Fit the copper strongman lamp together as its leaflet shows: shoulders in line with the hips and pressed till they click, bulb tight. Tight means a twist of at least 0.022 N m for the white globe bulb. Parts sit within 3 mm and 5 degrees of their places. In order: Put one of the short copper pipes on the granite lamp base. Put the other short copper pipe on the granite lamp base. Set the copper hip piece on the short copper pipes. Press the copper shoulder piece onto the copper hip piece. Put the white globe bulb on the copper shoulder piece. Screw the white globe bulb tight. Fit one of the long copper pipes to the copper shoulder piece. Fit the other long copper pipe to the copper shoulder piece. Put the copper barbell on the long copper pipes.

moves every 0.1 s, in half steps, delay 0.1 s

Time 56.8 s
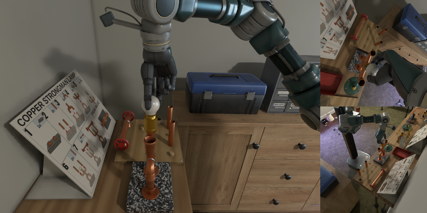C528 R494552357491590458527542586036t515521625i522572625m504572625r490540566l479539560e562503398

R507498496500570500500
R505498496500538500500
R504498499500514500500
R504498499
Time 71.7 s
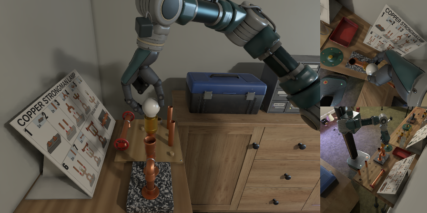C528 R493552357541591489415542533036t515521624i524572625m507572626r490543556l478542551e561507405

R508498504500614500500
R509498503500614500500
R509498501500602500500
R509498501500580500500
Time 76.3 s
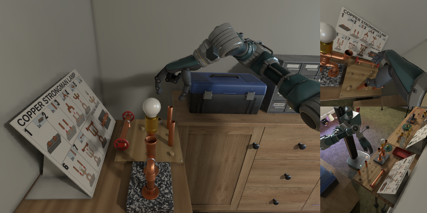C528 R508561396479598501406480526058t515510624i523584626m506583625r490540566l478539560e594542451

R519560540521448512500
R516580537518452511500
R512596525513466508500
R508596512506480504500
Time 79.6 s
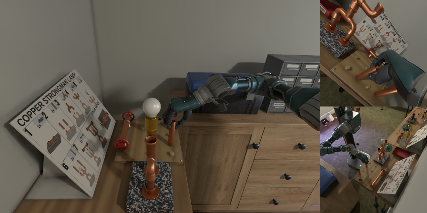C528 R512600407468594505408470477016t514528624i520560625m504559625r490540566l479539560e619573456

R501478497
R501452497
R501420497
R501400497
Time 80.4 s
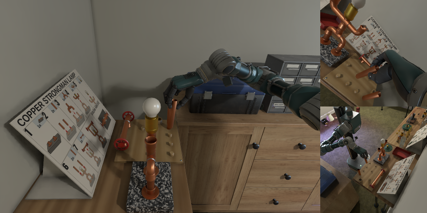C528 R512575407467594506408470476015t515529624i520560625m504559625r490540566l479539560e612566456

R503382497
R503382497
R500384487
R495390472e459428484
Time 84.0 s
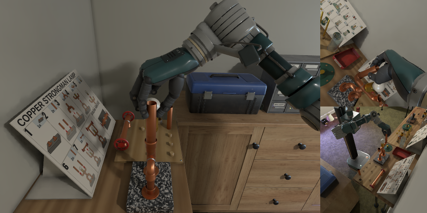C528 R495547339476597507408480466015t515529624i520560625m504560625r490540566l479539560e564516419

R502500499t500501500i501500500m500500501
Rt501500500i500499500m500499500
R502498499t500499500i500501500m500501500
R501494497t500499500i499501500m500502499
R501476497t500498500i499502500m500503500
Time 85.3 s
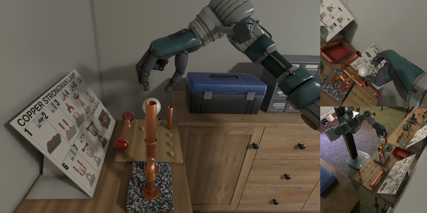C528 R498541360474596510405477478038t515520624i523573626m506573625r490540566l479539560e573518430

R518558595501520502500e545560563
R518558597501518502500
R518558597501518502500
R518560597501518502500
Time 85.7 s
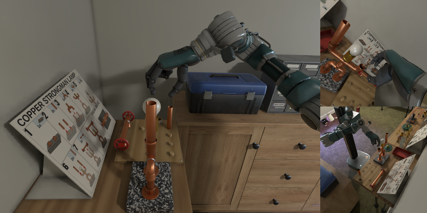C528 R502555383474596513403475493038t515520624i524573626m506573625r490540566l479539560e585534445

R517558598499518504500
R517558598499518503500
R517558598501520502500
R518558597501520502500
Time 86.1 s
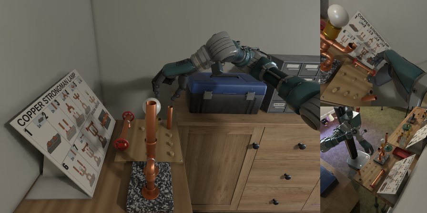C528 R505565401474595515404473504038t515520624i524573626m506573625r490540566l479539560e593546452

R518560597501518504500
R518558597501518504500
R517558598501518502500
R517556593499518503500e559566502
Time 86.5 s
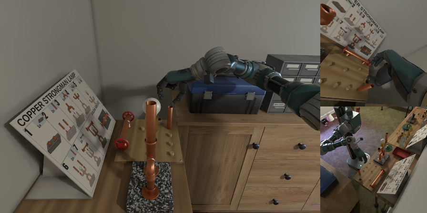C528 R508577421474595519406471516038t515520624i524573626m506573625r490540566l479539560e606561456

R515554586499518504500e552562498
R513550559501512502500
R508544533503506501500
R504526511
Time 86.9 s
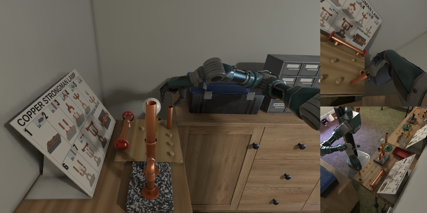C528 R511588436475594521408470526038t515520624i524573626m506573625r490540566l479539560e617572456

hold
R501500497
hold
hold
R505516496497502499500t500501500i500499500m500499500
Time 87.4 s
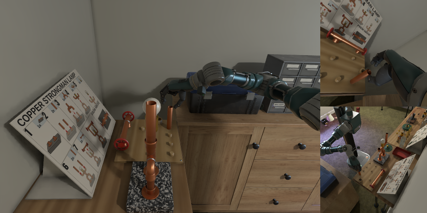C528 R511591437474594522409469526038t515520624i524573626m506573625r490540566l479539560e619573456

R507536496t501511498i499494499m500496499r500500499l500500499
R507544496t500502500i500497500m500498500r499500500l501500500
R506538498t500506499i500496499m500497499r500500499
R503522497t501517496i499490498m500491498r500501498l500500498
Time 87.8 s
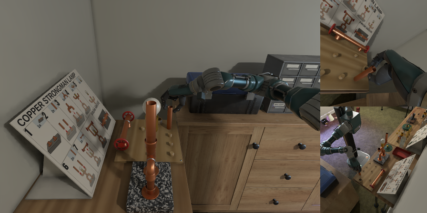C528 R511597437475595521409470527029t515526624i523569625m506570625r490540566l479539559e620574456

Rt500501500i500498500m501500500r500500501l500499500
R501500497t501509498i500495499m500496499r500500499l500500499
Rt500490502i501505501m500504502r500500501l500500501
Rt500490502r500500501
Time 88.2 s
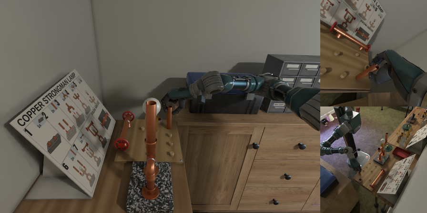C528 R512600437475595521409470527018t516532623i523565625m506566624r490540565l479539559e621574456

Rt499488502
Rt500497500i500501500m500501500
Rt501509500i497491500m498491500
Rt501510500i497492500m498490500
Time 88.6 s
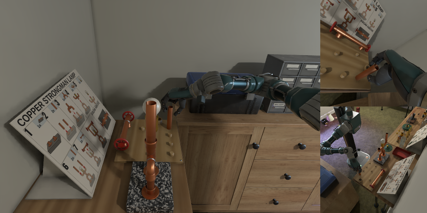C528 R512600437475595521409470527029t515524624i523568626m506568626r490540566l478539559e621574456

Ri498491500
Ri499494500
Rt500505499i499491498m500498499
Rt500508498i499489497m500498499
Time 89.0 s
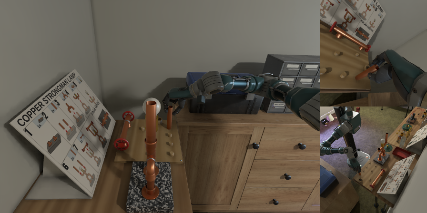C528 R512600437475595521409470527018t516529625i521562627m504560626r490540566l478539559e621574456

Rt501510497i499488496m500497499
Rt501513496
Rt502515495i500490496
Rt502518495i500491496
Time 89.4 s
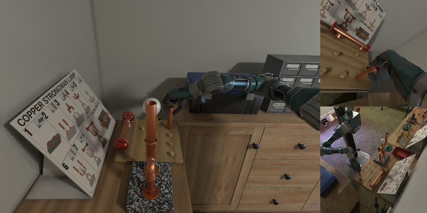C528 R512600437475595521409470527016t515529624i521560626m504559625r490540566l478539559e621574456

hold
hold
R501476497
R500454494
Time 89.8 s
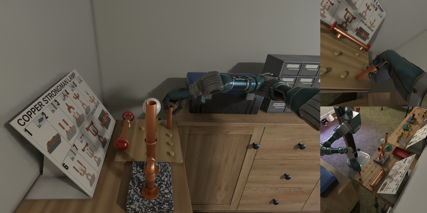C528 R512600437475595521408470527015t515531624i522562626m504560626r490540566l478539559e621574456

R495432478500496500500
R490422457500492500500
R486416435500490500500
R481418422500488500500
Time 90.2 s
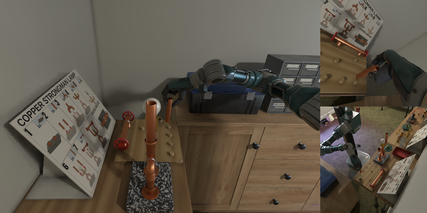C528 R510586432474595520408470524015t515531624i522562626m504560626r490540566l478539559e616570456

R479420416500486500500
R480418418500486500500
R482418418500488500500
R481418416501488502500e443422478
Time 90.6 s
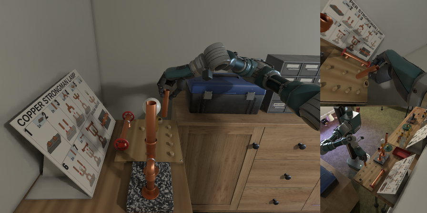C528 R505570415473595517406470515015t515531624i522562626m504560626r490540566l478539559e604558455

R481420416501486502500
R482416418501486502500
R482420418500486500500
R479418416500486500500
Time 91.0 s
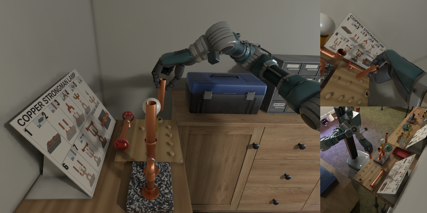C528 R501554398471594515405470506015t515531624i522562626m504560626r490540566l478539559e592542451

R479418416500486500500
R482422418500486500500e462434453
R483438419501488502500e466442454
R485458427499488503500e473456460
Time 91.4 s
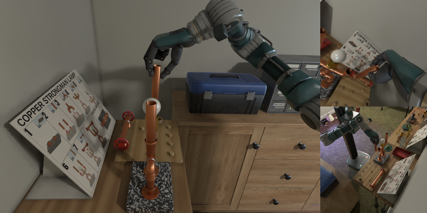C528 R496539382470595513404471497015t515531624i522562626m504560626r490540566l478539559e582528441

R490494451e481484479
R495520478500496500500
R501524496
hold
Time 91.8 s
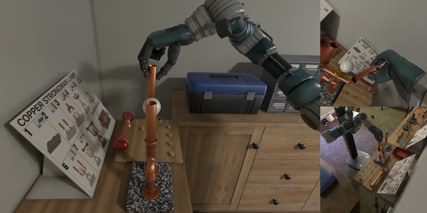C528 R494539374470595511405470493015t515531624i522562626m504560626r490540566l478539559e578523436

hold
hold
hold
R501506497500500494500
R503514497503500489500
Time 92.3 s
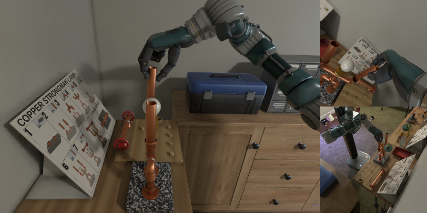C528 R494539373469595511405470493015t515531624i522562626m504560626r490540566l478539559e578523436

R503520497
R503522497
R503522497500500500500
R503520497
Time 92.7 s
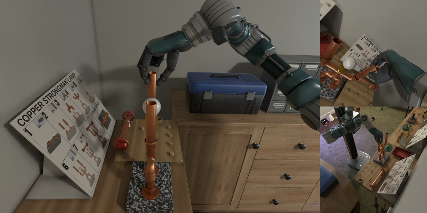C528 R494543373474596512403475492015t515531624i522562626m504560626r490540566l478539559e577523436

R501518497
R502518499
hold
R503502497
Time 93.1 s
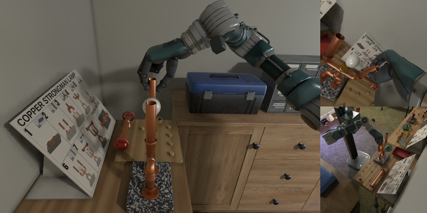C528 R494547373474596512403475492014t515531624i522562626m504560626r490540566l478539559e577525437

hold
hold
Rt499500500i499497499m500499499
Ri500498500m500499500
Rt500501500i500499500m500499500
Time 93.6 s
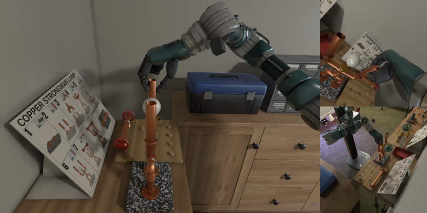C528 R494547373474596512403475492016t514530624i521562626m504560626r490540566l478539559e577525437

R502498499t501501500i500501500m500501500
Rt501500500i500502500m500502500
R504486499t500499500i500502500m500503500
R503468497500500500500t500498500i500503500m500503500
R499446504t500492499i500508499m500509499e504480492
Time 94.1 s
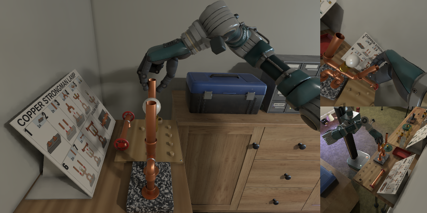C528 R494545373475596512403475493021t515529625i522565626m504564626r490540566l478539559e577524436

R489434518498500501500t500489499i501511499m501512499e506480494
R478458536496500501500t500491500m502510500
R465510555496500501500i502504500m502505500
R459556568494502502500
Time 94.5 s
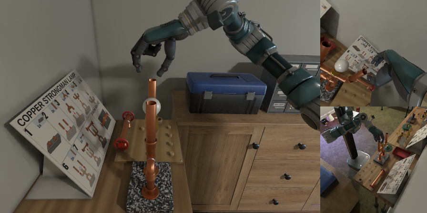C528 R491536378474596510403475493041t515519624i523575625m505575625r490540566l478539559e577522436

R457574570494502502500m501500500
R461576567495500504500
R459574563495500504500
R460574565495500504500e516542522
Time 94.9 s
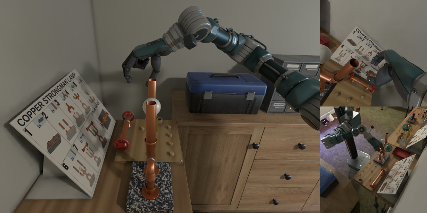C528 R482551393473596507404474494043t515518625i524575625m506575625r490540566l478539559e579533442

R460576565495502504500
R462576565495502504500
R462576565494500502500
R461578563
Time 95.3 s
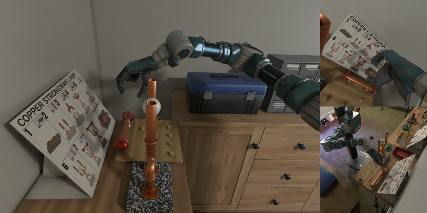C528 R473567406472596503404472496042t515518625i524575625m506575625r490540566l478539559e582541446

R464582560497500503500
R472588549497502503500e499524504
R479596538497502503500e494522502
R485598526
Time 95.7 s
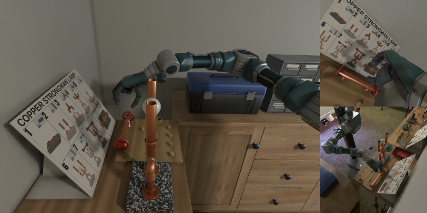C528 R466584418471596501404471497042t515518625i524575625m506575625r490540566l478539559e582547447

R492596515
R498580507
R502558499
R503532497
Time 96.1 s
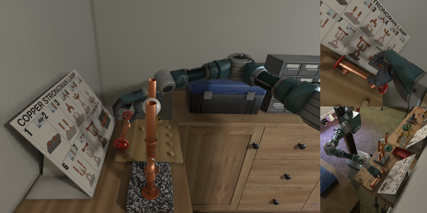C528 R464603421470596500405470497042t515518625i524575625m506575625r490540566l478539559e581552447

R503512497
hold
hold
R503516497498500501500t500503500i500498500m500497500
R504534494499500503500t500506500i500495500m500495500
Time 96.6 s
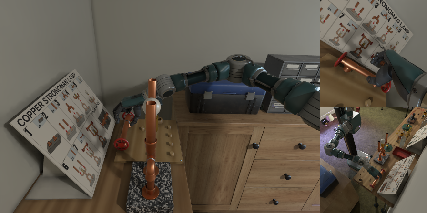C528 R464606421470595500405470497042t515518625i524575625m506575625r490540566l478539559e580553447

R505544496t500501500i499500500m500499500
R503538497t501512497i499495499m500495498r500500499l501500499
R503522497t500502500i500498500m500499500r500501500l501500500
Rt501509498i500495499m500495499r500500499l500500499
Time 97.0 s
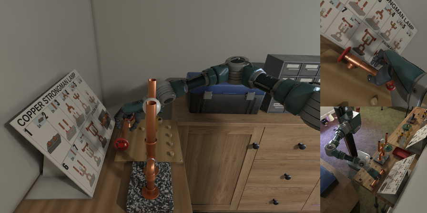C528 R465613420469595499405469498034t515523624i523572625m506572625r490540566l479539559e580555447

Rt501515496i500492498m500492498r500500497l500500498
R502498499t500497501i500501501m500501501r500500501l500500501
Rm500504501r500500501
Rt500493502i499502501m499503501
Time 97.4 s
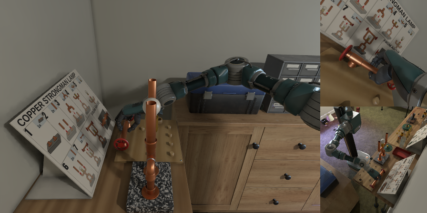C528 R465614420469595499405469498019t516532622i523566624m506566624r490540564l479539558e579556447

Rt501509500i498490500m498488500
Rt501511500i498490500m498488500
Ri499490500m499490500
Rt501509500i499489499m499488498
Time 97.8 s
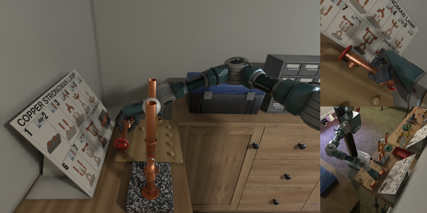C528 R464614420469595499405469498018t516530625i522563626m504563626r490540566l479539560e579555447

Rt501515497i499488498m500485496
Rt501521495i499486496
Rt502527491
Rt502531489
